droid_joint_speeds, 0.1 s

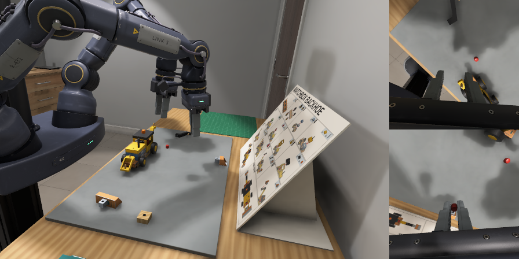R joints -14 56 25 65 -40 72 15, 568 21 122, 8 5 -100, -50 86 0, 10. L joints 11 26 29 106 -29 63 -99, 413 153 123, -7 -8 -99, 74 -68 0, 36. Torso joints 463. Base. Camera 686 -622 369, -17 92 -35, 98 21 7

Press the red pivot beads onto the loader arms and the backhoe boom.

[0.48, -0.53, 0.41, 1.04, -0.09, -0.21, -1.04, 1.00, -0.22, 0.60, -0.17, -0.23, -0.30, -0.27, 0.28, 0.71, 0.013, 0.000, 0.000, 0.00]
